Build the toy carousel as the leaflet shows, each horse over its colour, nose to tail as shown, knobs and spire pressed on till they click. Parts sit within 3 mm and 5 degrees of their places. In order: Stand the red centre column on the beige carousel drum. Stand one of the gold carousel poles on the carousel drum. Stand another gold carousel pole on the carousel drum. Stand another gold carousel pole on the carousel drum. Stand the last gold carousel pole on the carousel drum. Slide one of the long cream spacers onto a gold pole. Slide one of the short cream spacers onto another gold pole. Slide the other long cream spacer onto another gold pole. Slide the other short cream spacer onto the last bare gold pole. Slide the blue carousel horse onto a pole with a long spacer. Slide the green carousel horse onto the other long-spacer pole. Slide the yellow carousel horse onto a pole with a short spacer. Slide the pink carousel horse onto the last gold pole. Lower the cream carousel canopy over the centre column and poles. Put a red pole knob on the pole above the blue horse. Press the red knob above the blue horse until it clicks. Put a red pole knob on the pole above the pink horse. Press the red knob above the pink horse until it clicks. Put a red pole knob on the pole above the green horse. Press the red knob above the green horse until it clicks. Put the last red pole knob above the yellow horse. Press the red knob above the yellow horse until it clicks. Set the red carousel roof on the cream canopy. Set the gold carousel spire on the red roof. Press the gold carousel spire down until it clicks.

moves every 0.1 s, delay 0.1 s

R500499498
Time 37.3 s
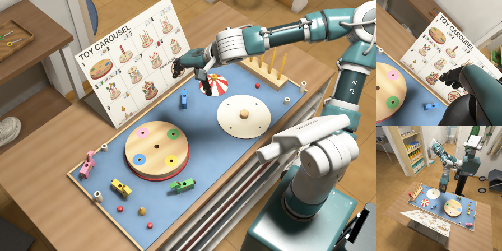C556 R509719435500600499418501558096t515488623i521606624m504606625r487607622l472604602e610655428

hold
Ri501500500r500489501l500498501
Ri502500500m501500500r500458494l502476507
Rm502500500r502437467l506446496
Rm502500500r503452448l507440467
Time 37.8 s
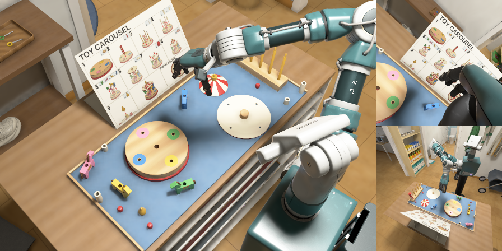C556 R509719435500600499418501558096t515488623i523605624m505606625r487574619l473587608e610655428

Ri501500500l504464455
Rl501491467
Rl500501488
Rr500501495l501501495
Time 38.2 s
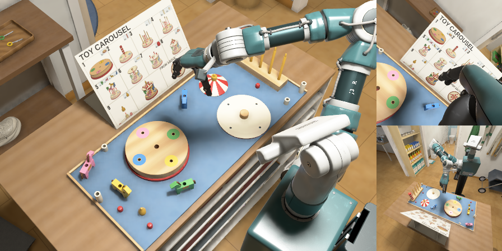C556 R509719435500600499418501558096t515488623i524605624m506606625r490540570l478538563e610655428

R500498499l501501496
R500495499r500500498e501497501
R500490498r500500499l500500499e501491501
R501485498e501485501
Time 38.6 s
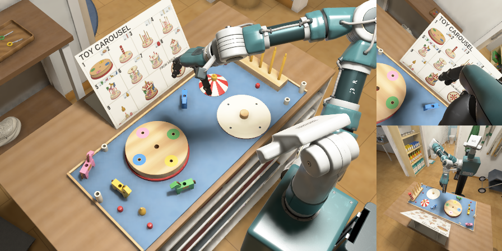C556 R509717435500600499418501558096t515488623i524605624m506606625r490540567l479539559e610655428

R501480498e501482501
R500476498e502480501
R500472498e502480500
R500475499e502480500
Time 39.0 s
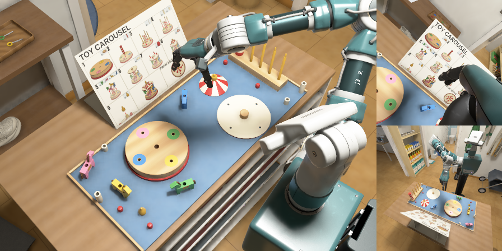C556 R509706435500600499418501558096t515488623i524605624m506606625r490540566l479539559e611644427

R500478499e501481501
R500480498e501481501
R500480498e501482501
R500480498e501482501
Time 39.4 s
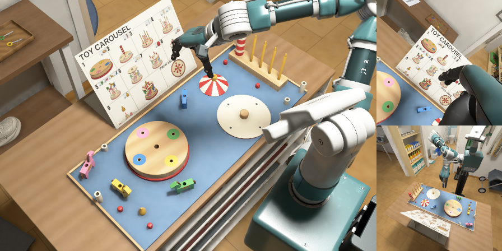C556 R509698435500600499418501558096t515488623i524605624m506606625r490540566l479539559e611637427

R500480498e501482501
R501480498e501482501
R501481498e501482502
R500480498e501481502
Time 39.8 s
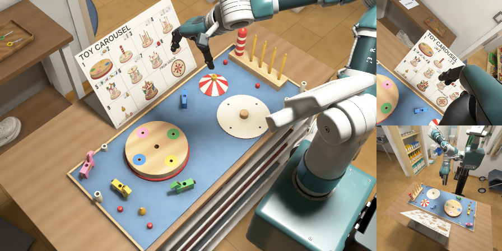C556 R509690435500600499418501558096t515488623i524605624m506606625r490540566l479539559e611629427

R500478498e501480501
R500477498e501480501
R500478498e501480501
R500479499e501481501
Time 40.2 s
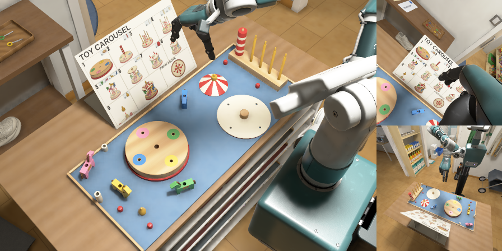C556 R509679435500600499418501558096t515488623i524605624m506606625r490540566l479539559e611617427

R500480499e501481501
R500479498e501481501
R501479498e502481501
R501478498e502481501
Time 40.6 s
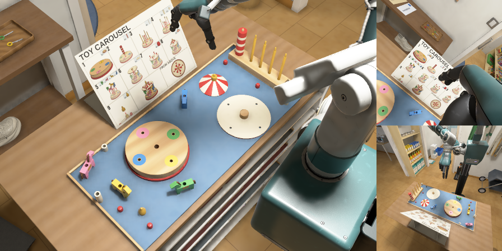C556 R509672435500600499418501558096t515488623i524605624m506606625r490540566l479539559e611611427

R500479498e501481501
R500480498e501482502
R500484498e500482502
R500489498e500486502
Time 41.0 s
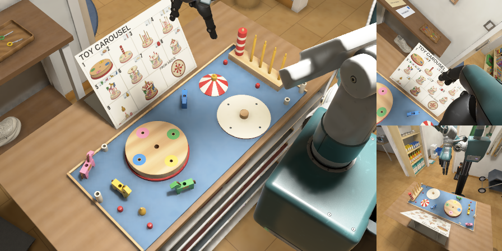C556 R509663435500600499418501558096t515488623i524605624m506606625r490540566l479539559e611602427

R500494498e501494502
hold
hold
B500500501
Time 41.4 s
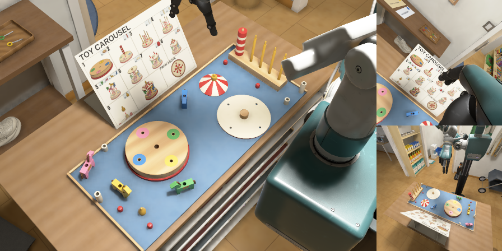C556 R509661435501600499418501558096t515488623i524605624m506606625r490540566l479539559e610598428

B498498508
B496495519
B493491533
B491488545
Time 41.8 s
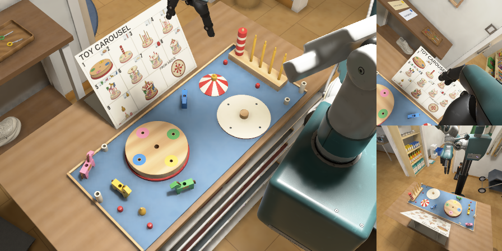C556 R507661433500600499416501555096t515488623i524605624m506606625r490540566l479539559e609598429

B488485555
B487483563
B486481570
B485479575
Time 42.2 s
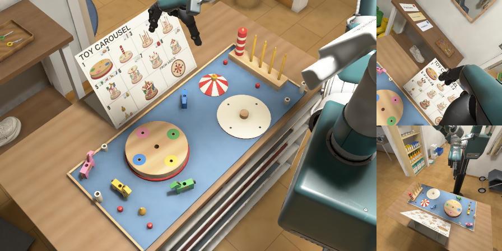C556 R497661423501600499408501540096t515488623i524605624m506606625r490540566l479539559e600598435

B484479577
B485479576
B486480573
B486482568
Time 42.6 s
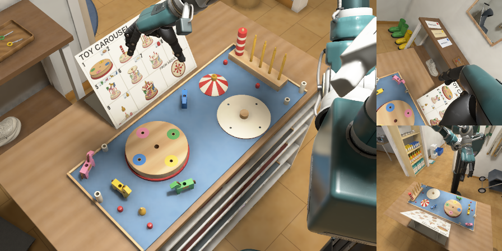C556 R488661406501600500402501518096t515488623i524605624m506606625r490540566l479539559e584598441

B487484561
B489486552
B492489541
B494493529
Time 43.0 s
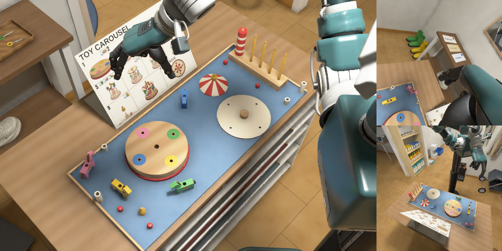C556 R483661391501600500400501499096t515488623i524605624m506606625r490540566l479539559e569598444

B497496516
hold
hold
hold
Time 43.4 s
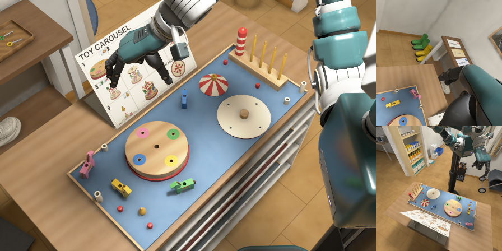C556 R482661388501600500400501496096t515488623i524605624m506606625r490540566l479539559e567598444

hold
hold
R501499499
R499498500500500501500
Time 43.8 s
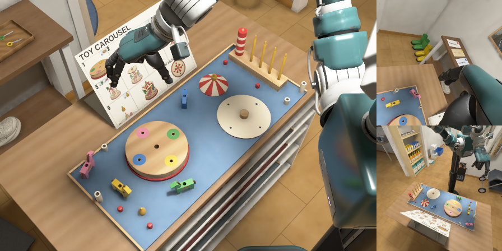C556 R482661389501600500400501496096t515488623i524605624m506606625r490540566l479539559e567598444

R497497503500499502500e500510508
R495495506499499503500e500516513
R492494510499499504500e500519515
R490493514499499504500e501522517
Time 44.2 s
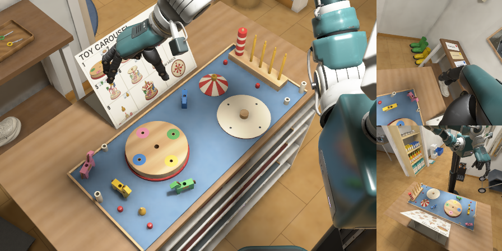C556 R479659391497600499400497495096t515488623i524605624m506606625r490540566l479539559e567601447

R489492518498499505500e502527519
R488491523498500506500e504532521
R488492530499501507500e505536521
R488494537499503507500e507541522
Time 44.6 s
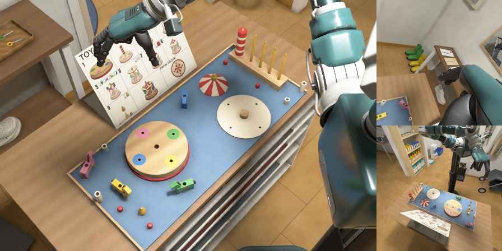C556 R473656400490599496401489495096t515488623i524605624m506606625r490540566l479539559e567611454

R489496545499504507500e509545521
R491500553499506507500e512548519
R496505561499508506500e515550516
R502510569499510505500e518553513
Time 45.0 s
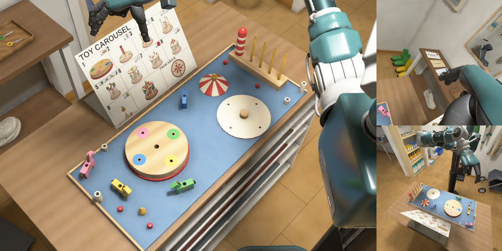C556 R467656425478597494402478504096t515488623i524605624m506606625r490540566l479539559e572635464

R508518575500512504500
R516526580501514502500
R526534582501516499500e527554501
R536541583500517497500e530552496
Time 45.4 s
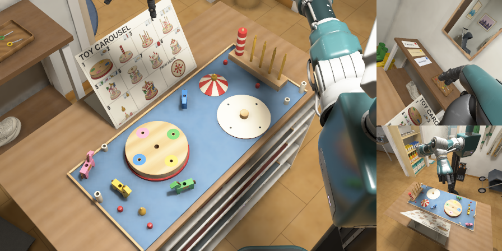C556 R471665455474597498405475520096t515488623i524605624m506606625r490540566l479539559e580653467

R546546580499518496500e533549492
R551545572499520498500e533547488
R556545565499521499500e533543485
R562546558498521498500
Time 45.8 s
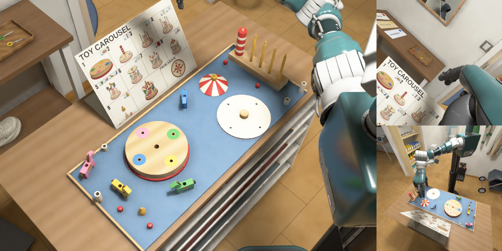C556 R490684489478598502414480547096t515488623i524605624m506606625r490540566l479539559e593675464

R567548551498521496500
R569548544498520495500
R570547536498519495500
R570545528498518494500e525526475
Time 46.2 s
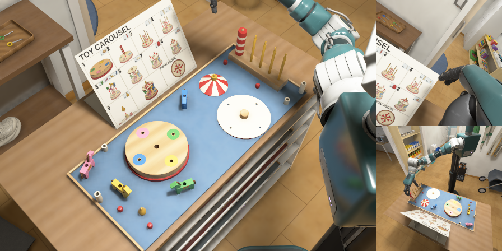C556 R523708513485599503433488574096t515488623i524605624m506606625r490540566l479539559e611694452

R567541520498516494500e521522476
R561536514498514494500e518517479
R555532509498513494500e516513482
R547527505498511494500e512510485
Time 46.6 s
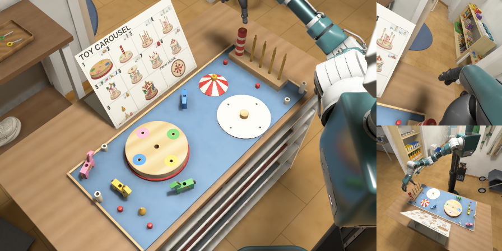C556 R548723520493600502449495586096t515488623i524605624m506606625r490540566l479539559e618701444

R538521502499508495500e509508487
R528514500499506496500
R517509499499504498500
R507503499
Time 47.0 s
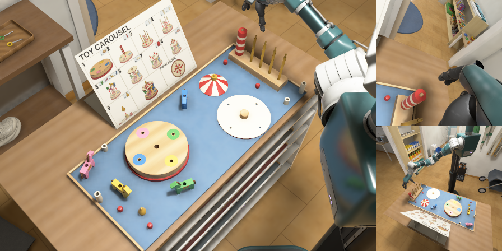C556 R564732522500600500459500591096t515488623i524605624m506606625r490540566l479539559e624705437

hold
R499499499
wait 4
R499499498
hold
R499499498
hold
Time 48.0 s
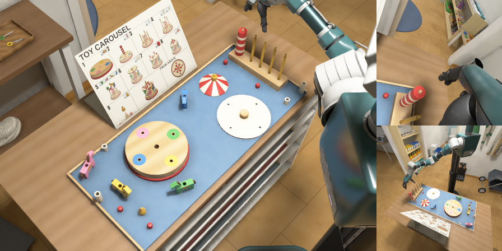C556 R564732522500600500459500591096t515488623i524605624m506606625r490540566l479539559e624705437

hold
R495509505500503500500t500503501i500494501m500497500
R490519512500507500500t500509501i500488501m500491500
R486526516500509500500t500512501i500486500m500488500
R484527517500509500500t500512500i500489500m500488500
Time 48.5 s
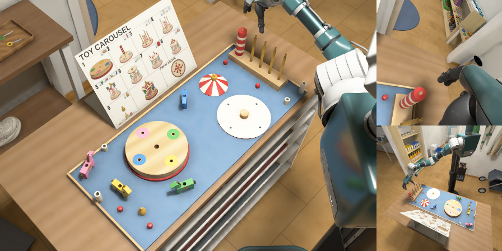C556 R562737524500600499464501593093t515492624i524598626m506602625r490540566l479539559e621706438

R487524514500508500500t500511500i500488500m500488500
R491517510501506500500t500512500i500489500m500488500
R496509504t500507500i500495500m500488500
R499502501500501500500t500505500i500497500m500495500
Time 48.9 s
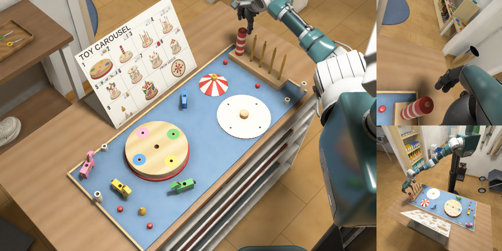C556 R557747531500600499475501597061t515508624i524582625m506586625r490540566l479539559e613708441

R500499499t500504500i500498500m500496500
Rt500504500
R500501498t500503500i500498500m500497500
R499508499t500501500i500499500m501500500
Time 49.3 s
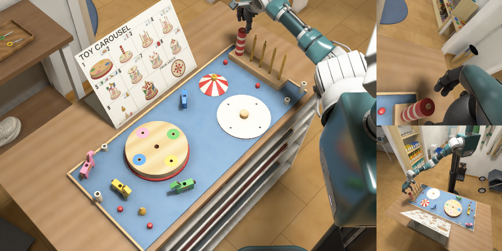C556 R556748531500600499476501597050t515514624i524579625m506579625r490540566l479539559e612708442

R499516499500501500500t500501500i500501500m500501500
R499519499i500501500m500501500
R500518498
R501515498
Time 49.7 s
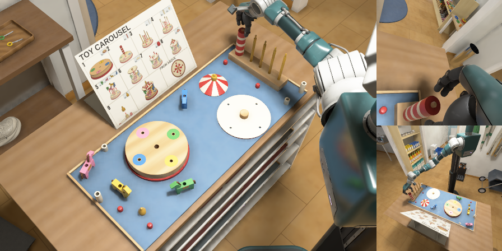C556 R556754531500600498477502597048t515515624i524578625m506578625r490540566l479539559e611710441

R501511498
R500506499
hold
hold
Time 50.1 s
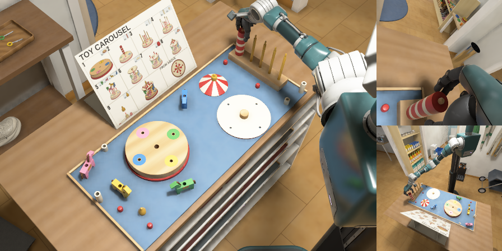C556 R556759531500600498477502597048t515515624i524578625m506578625r490540566l479539559e610711440

hold
Rt500503500i500497500m500497500
Rt500505500i500495500m500495500
Rt500505500i500495500m500495500
Rt500504500i500495500m500495500
Rt500504500i500495500m500495500
